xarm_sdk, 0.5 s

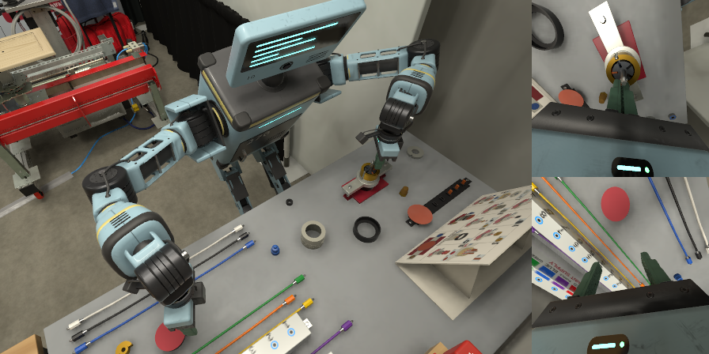R 536 -503 181, 0 0 -100, -90 44 0, 70. L 442 192 115, 0 0 -100, -80 60 0, 2. Base. Camera 818 -472 884, -54 34 -77, 57 82 -4
right.set_servo_cartesian([536.5, -502.8, 181.4, -180.0, 0.0, -116.2])
right.set_gripper_position(539)
left.set_servo_cartesian([442.3, 192.4, 115.0, 179.8, -0.2, -126.8])
left.set_gripper_position(15)
base.move(0.0, 0.0, 0.0)

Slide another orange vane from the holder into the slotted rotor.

right.set_servo_cartesian([536.1, -502.9, 181.6, -180.0, 0.1, -116.2])
left.set_servo_cartesian([442.3, 193.2, 105.2, 179.8, -0.2, -126.8])
left.set_gripper_position(0)
